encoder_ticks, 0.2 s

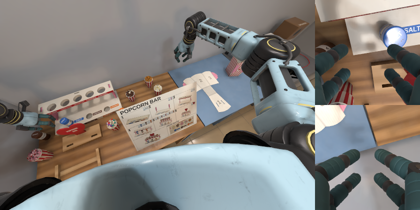R joints 86 39 -91 63 -98 72 122, 648 -289 240, 26 -1 -97, 11 99 2, 17, tips 19 -17 131, 19 17 131, -19 17 131, -19 -17 131. L joints 25 82 -44 83 85 -63 91, 429 540 128, 13 0 -99, 5 -100 1, 48, tips 19 32 131, 19 -32 131, -19 -32 131, -19 32 131. Torso joints 804. Base. Head -13 62. Camera 117 -14 685, 46 -11 -88, -22 -97 0
3028,2494,1017,2770,930,2871,3437,17,19,-17,131,19,17,131,-19,17,131,-19,-17,131,2335,2983,1548,2995,3017,1326,3088,48,19,32,131,19,-32,131,-19,-32,131,-19,32,131,804,0,0,2048,1902,2749

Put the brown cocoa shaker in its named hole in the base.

3028,2492,1017,2767,930,2871,3436,18,19,-17,132,19,17,131,-19,17,131,-19,-17,131,2315,3014,1556,2895,3089,1345,3027,48,19,32,131,19,-32,131,-19,-32,131,-19,32,131,804,0,0,2048,1902,2749
